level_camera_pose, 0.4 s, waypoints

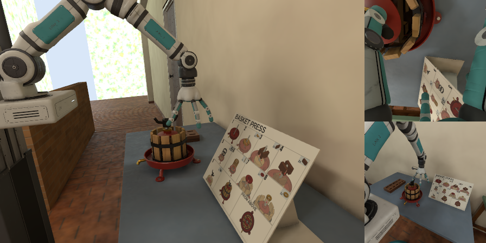R 18 247 941, -1 100 0, 82 0 -57, 158, tips 0 -92 145, 113 -37 129, 53 73 146, -53 73 147, -109 -35 133. Base. Camera 470, -2 26 97, 100 7 0
R504562485499600500582500443158t500500500i500500500m500500500r500500500l500500500 B500500500

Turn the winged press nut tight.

R499562470500600500582500443158t500503501m500500501r500501500l496499496
